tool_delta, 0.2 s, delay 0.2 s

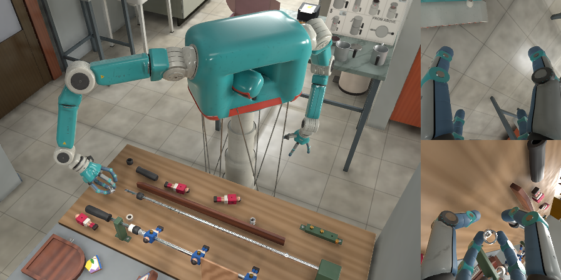R -399 1146 914, 64 76 -11, 67 -62 -41, 35, tips 0 -29 123, 29 0 123, 0 19 124, -20 0 125. L 436 1444 1422, -12 94 31, -83 -27 49, 126, tips 0 73 123, 73 0 123, 0 -73 123, -73 0 123. Base. Camera 2032, -1 70 71, 100 1 0

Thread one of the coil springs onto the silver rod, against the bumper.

R515497497500485430485t500501500i500500500m500487495r514500494 L500500500 B500500500
